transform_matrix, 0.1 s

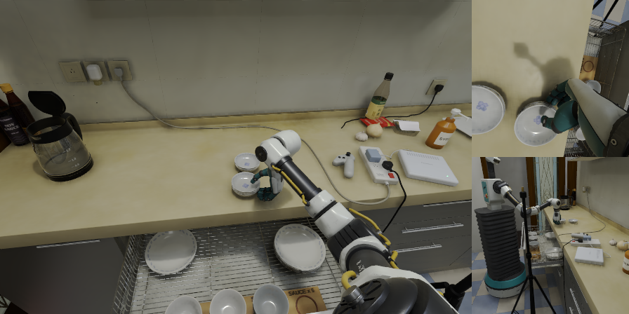R 481 -486 899, 63 36 -68, -59 -34 -73, 32, tips 15 23 124, 21 70 125, 4 70 126, -13 71 122, -28 73 109. Base. Head -38 37. Camera 71 -59 1487, 62 -49 -62, -61 -79 1
matrix: 0.498 -0.594 0.632 0.481 -0.867 -0.339 0.365 -0.486 -0.002 -0.730 -0.684 0.899; gripper: 0.032; thumb: 0.015 0.023 0.124; index: 0.021 0.070 0.125; middle: 0.004 0.070 0.126; ring: -0.013 0.071 0.122; little: -0.028 0.073 0.109
base: 0.000 0.000 0.000
head: -0.661 0.644

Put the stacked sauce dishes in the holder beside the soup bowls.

matrix: 0.498 -0.594 0.632 0.480 -0.867 -0.339 0.364 -0.486 -0.002 -0.730 -0.684 0.899; gripper: 0.030; thumb: 0.015 0.026 0.124; index: 0.021 0.068 0.125; middle: 0.004 0.067 0.126; ring: -0.013 0.068 0.122; little: -0.028 0.070 0.109
